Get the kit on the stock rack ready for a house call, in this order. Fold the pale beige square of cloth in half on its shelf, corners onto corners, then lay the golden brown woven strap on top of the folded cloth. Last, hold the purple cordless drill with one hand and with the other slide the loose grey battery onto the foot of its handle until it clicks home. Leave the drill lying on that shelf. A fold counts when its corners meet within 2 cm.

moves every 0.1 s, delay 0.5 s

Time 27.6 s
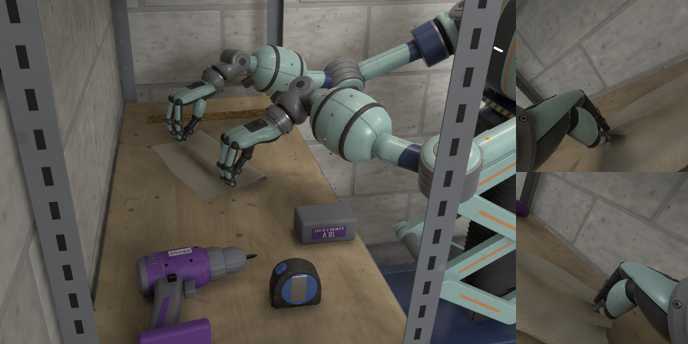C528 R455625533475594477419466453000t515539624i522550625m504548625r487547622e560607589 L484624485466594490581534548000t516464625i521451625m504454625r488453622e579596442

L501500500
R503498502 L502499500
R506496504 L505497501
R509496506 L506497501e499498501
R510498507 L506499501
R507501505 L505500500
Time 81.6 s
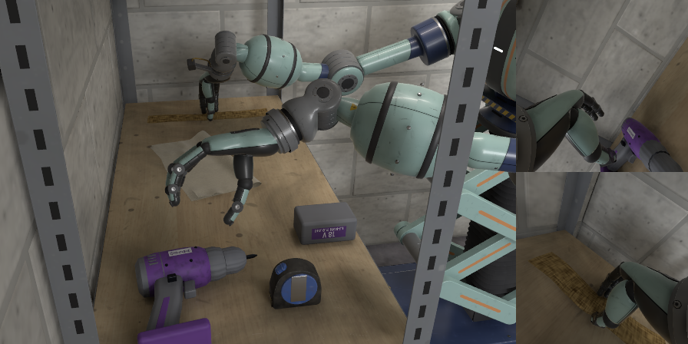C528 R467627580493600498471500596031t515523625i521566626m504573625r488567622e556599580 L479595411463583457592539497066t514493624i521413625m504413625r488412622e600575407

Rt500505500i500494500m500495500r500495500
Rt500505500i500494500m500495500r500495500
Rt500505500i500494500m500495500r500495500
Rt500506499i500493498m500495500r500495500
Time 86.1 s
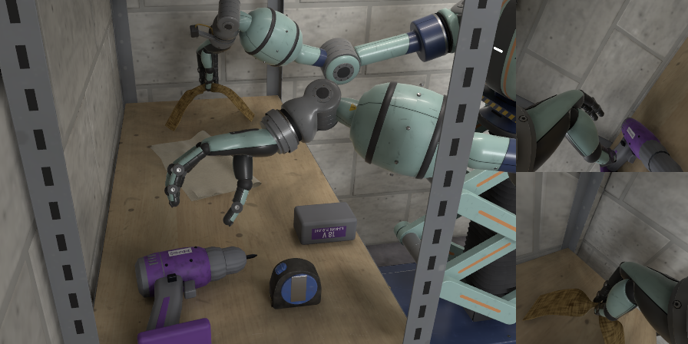C528 R466604577492600498455498589000t514536625i523547625m504549625r487547622e554591581 L479596411463583457592539497066t514493624i521413625m504413625r488412622e600575407

R497484463501472504500
R495490460501472505500
R494495457502472505500
R493498455502472504500
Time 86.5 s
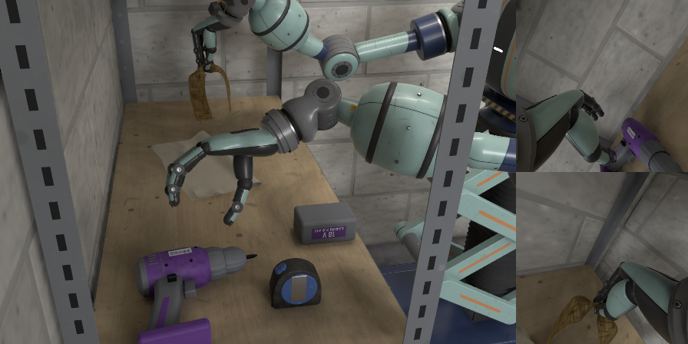C528 R466590567487599497425492565000t514536625i522547625m504549625r487547622e553590583 L479595411463583457592539497066t514493624i521413625m504413625r488412622e600575407

R493499454502472504500
R493499455501473504500
R496500457501474504500
R500502460501476504500
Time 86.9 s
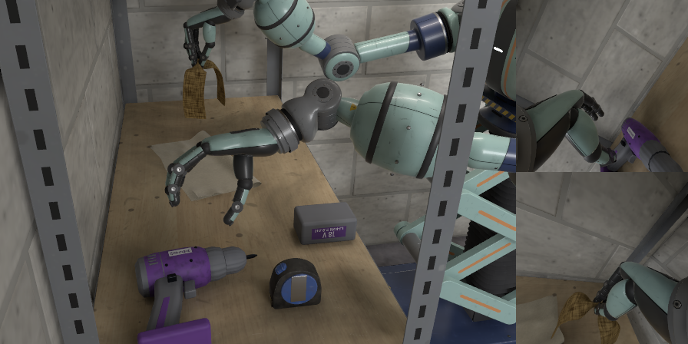C528 R463585549483598494405485529000t514536625i522547625m504549625r487547622e553589579 L479596411463583457592539497066t514493624i521413625m504413625r488412622e600575407

R505504464501479504500
R509505469500483503500
R510505475500487502500e500495495
R508504483500491502500e499495499
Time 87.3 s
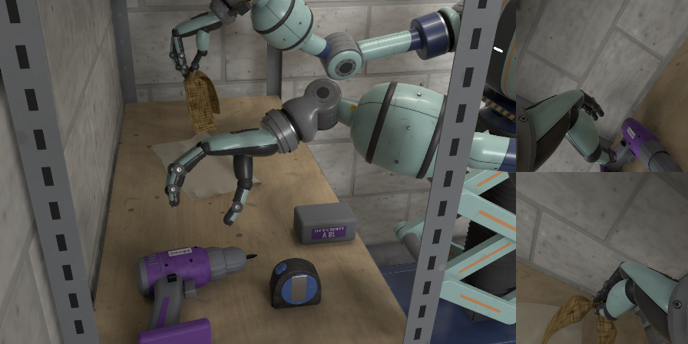C528 R459585530481598490403480489000t514536625i522547625m504549625r487547622e554585573 L479596411463583457592539497066t514493624i521413625m504413625r488412622e600575407

R505501493500495501500e499493501
R504500498e499493499
Re500494496
hold
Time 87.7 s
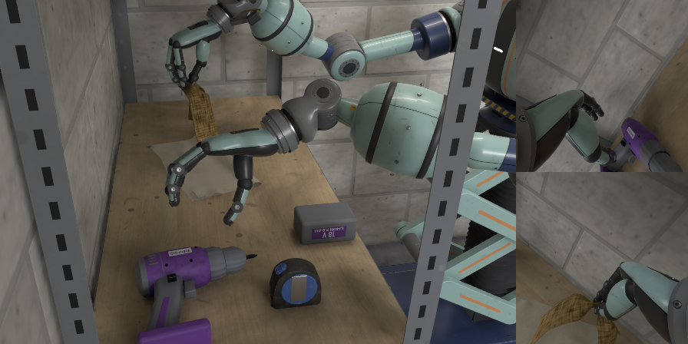C528 R461587515480597486410477463000t514536625i522547625m504549625r487547622e554585570 L479596411463583457592539497066t514493624i521413625m504413625r488412622e600575407

hold
hold
hold
hold
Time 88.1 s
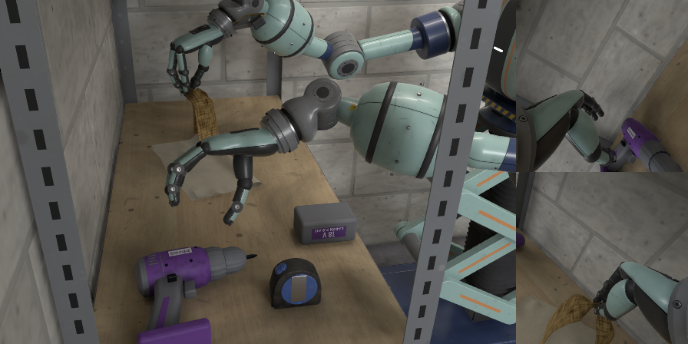C528 R462588513480597485412476460000t514536625i522547625m504549625r487547622e554585571 L479595411463583457592539497066t514493624i521413625m504413625r488412622e600575407

hold
hold
hold
hold
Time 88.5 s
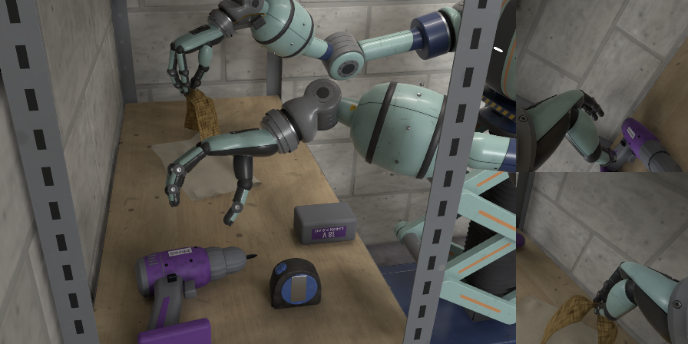C528 R462588513480597485412476460000t514536625i522547625m504549625r487547622e554585571 L479596411463583457592539497066t514493624i521413625m504413625r488412622e600575407

hold
hold
hold
hold
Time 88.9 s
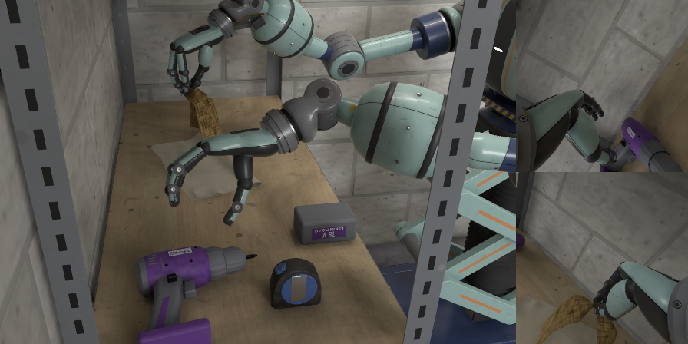C528 R462588513480597485412476460000t514536625i522547625m504549625r487547622e554585571 L479596411463583457592539497066t514493624i521413625m504413625r488412622e600575407

hold
hold
hold
hold
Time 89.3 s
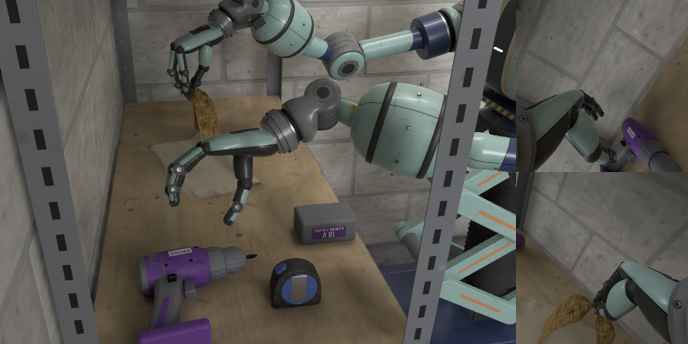C528 R462588513480597485412476460000t514536625i522547625m504549625r487547622e554585571 L479596411463583457592539497066t514493624i521413625m504413625r488412622e600575407

hold
hold
hold
hold
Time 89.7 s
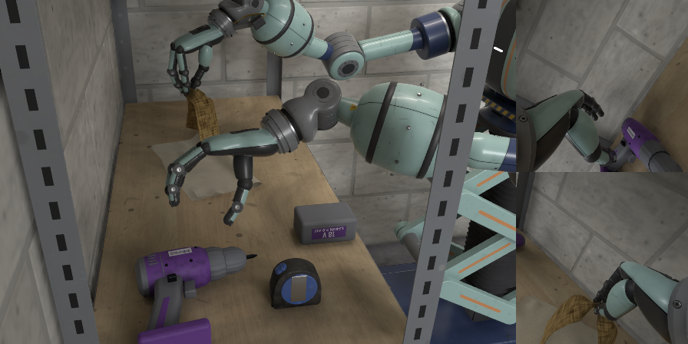C528 R462588513480597485412476460000t514536625i522547625m504549625r487547622e554585571 L479596411463583457592539497066t514493624i521413625m504413625r488412622e600575407

hold
R499504502499500501500
R495509504499500502500
R492515506499500503500
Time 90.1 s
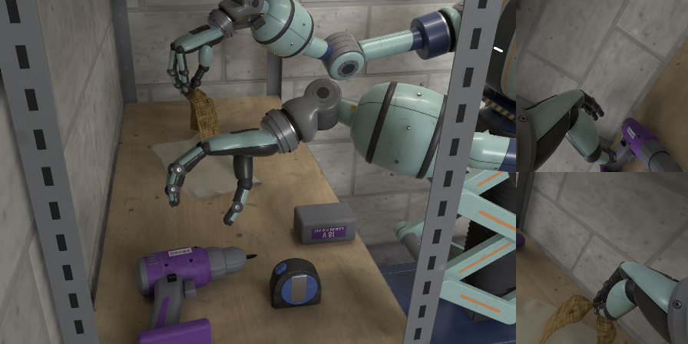C528 R462588513480597485412476460000t514536625i522547625m504549625r487547622e554585571 L479596411463583457592539497066t514493624i521413625m504413625r488412622e600575407

R491518506499500504500
R494520503498500503500
R498521500498500503500
R503522495
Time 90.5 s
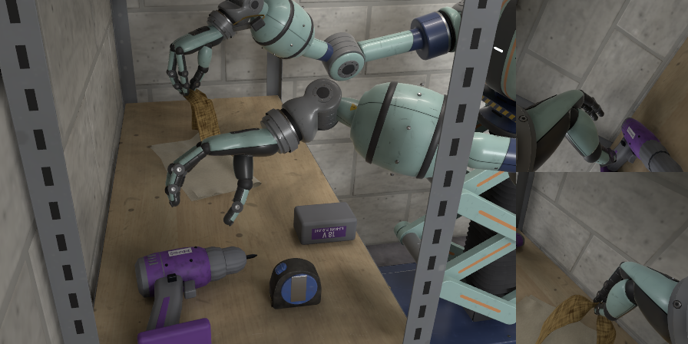C528 R461590514479597484412474460000t514536625i522547625m504549625r487547622e554587571 L479595411463583457592539497066t514493624i521413625m504413625r488412622e600575407

R507523491
R510521488
R512521487
R514521485
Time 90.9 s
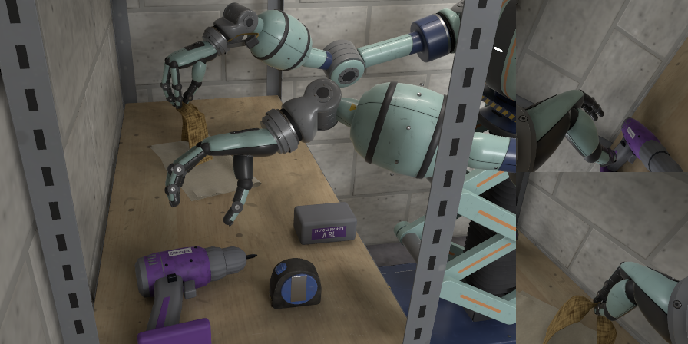C528 R457599515475595482413470460000t514536625i522547625m504549625r487547622e555593573 L479596411463583457592539497066t514493624i521413625m504413625r488412622e600575407

R514519485
R513517486e503505495
R511516488e501501499
R510514490e501501497
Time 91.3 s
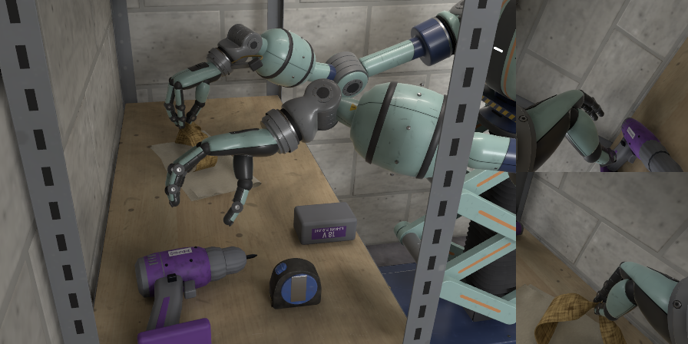C528 R460609510474595482413469460000t514536625i522547625m504549625r487547622e558600571 L479596411463583457592539497066t514493624i521413625m504413625r488412622e600575407

R510513490e502502493
R509511491
R507507493
hold
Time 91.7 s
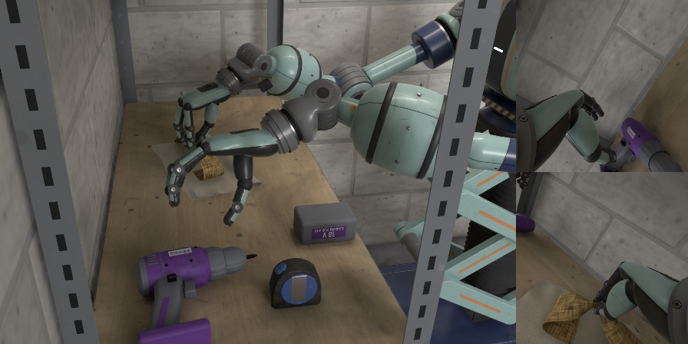C528 R465617504474595482414469460000t514536625i522547625m504549625r487547622e560605571 L479596411463583457592539497066t514493624i521413625m504413625r488412622e600575407

R502500499
hold
hold
R502499501i497487494
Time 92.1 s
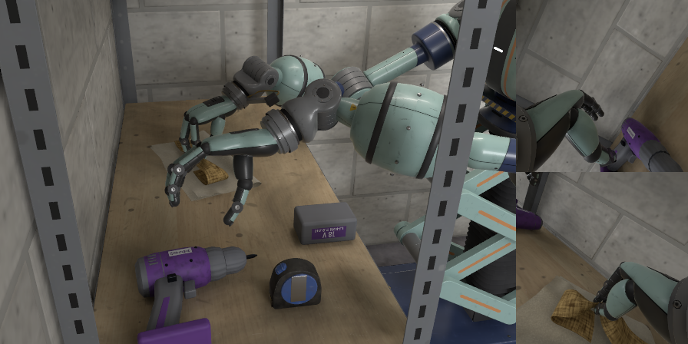C528 R468622500474595482414469460000t514536625i522547625m504549625r487547622e562608570 L479596411463583457592539497066t514493624i521413625m504413625r488412622e600575407

Rt503518493i498495497m500499498r500505500
Rt502502498i499509501m500510500r500510500
Rt502491500i500516502m500516501r499522502
Rt502488500i500518500m500515500r500516500
Ri500514499m500510500
Rt500495500i500506499
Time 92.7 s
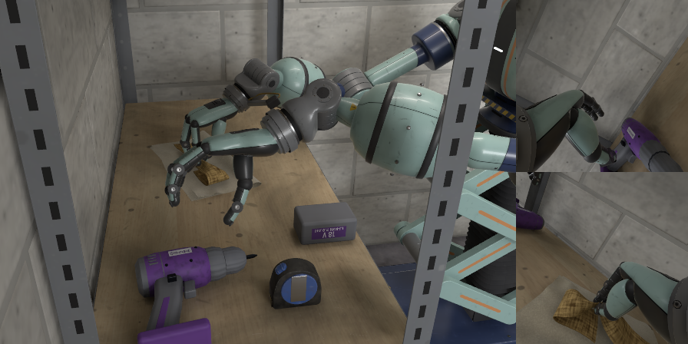C528 R468622499474595482414469460000t513536625i521548625m504549625r487547622e562608570 L479596411463583457592539497066t514493624i521413625m504413625r488412622e600575407

Rt500499500i500501500m500501500
R502498500t500499500i500500501m500501500r500502500
R502492500i500501500m500501500
R503484501t500498500m500502500r500502500
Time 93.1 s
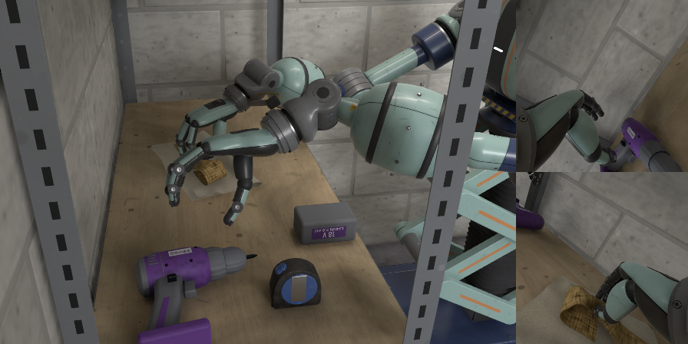C528 R468622499474595482414469460022t515528624i521565626m504565625r487567623e562608570 L479596411463583457592539497066t514493624i521413625m504413625r488412622e600575407

R505476502499500499500t500495500i500505499m500505500r500505500
R508469503498501498500t500498500i500502500m500502500r500502500
R513465505496501497500t500496500i500504500m500504500r500504500
R516464506495501496500m500502500
